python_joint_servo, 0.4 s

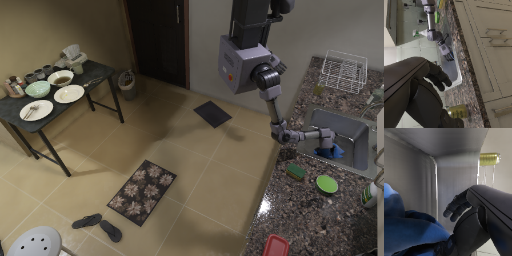R joints 8 27 77 74 -39 -116, 577 -407 94, 72 -22 -65, 36 93 8, 47, tips 15 16 124, 23 77 125, 5 78 125, -14 78 122, -35 79 109. L joints 5 23 132 65 -82 -90, 478 191 332, 73 -20 -66, 26 97 0, 60, tips 15 -9 124, 24 -84 125, 5 -84 125, -14 -85 122, -36 -85 110. Torso joints 548. Base. Camera -708 -1092 1392, 23 64 -73, 94 -34 0
right.servo_j([0.138, 0.466, 1.335, 1.295, -0.675, -2.021])
right.gripper.move(0.047)
right.move_thumb(0.015, 0.016, 0.124)
right.move_index(0.023, 0.077, 0.125)
right.move_middle(0.005, 0.078, 0.125)
right.move_ring(-0.014, 0.078, 0.122)
right.move_little(-0.035, 0.079, 0.109)
left.servo_j([0.081, 0.406, 2.300, 1.134, -1.430, -1.578])
left.gripper.move(0.060)
left.move_thumb(0.015, -0.009, 0.124)
left.move_index(0.024, -0.084, 0.125)
left.move_middle(0.005, -0.084, 0.125)
left.move_ring(-0.014, -0.085, 0.122)
left.move_little(-0.036, -0.085, 0.110)
torso.move(0.548)
base.move(0.000, 0.000, 0.000)

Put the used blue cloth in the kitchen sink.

right.servo_j([0.038, 0.582, 1.663, 1.175, -0.747, -1.706])
right.gripper.move(0.080)
right.move_thumb(0.015, -0.002, 0.125)
right.move_index(0.025, 0.096, 0.125)
right.move_middle(0.005, 0.096, 0.125)
right.move_ring(-0.015, 0.096, 0.122)
right.move_little(-0.038, 0.094, 0.108)
left.gripper.move(0.061)
left.move_middle(0.005, -0.085, 0.125)
left.move_little(-0.036, -0.084, 0.110)
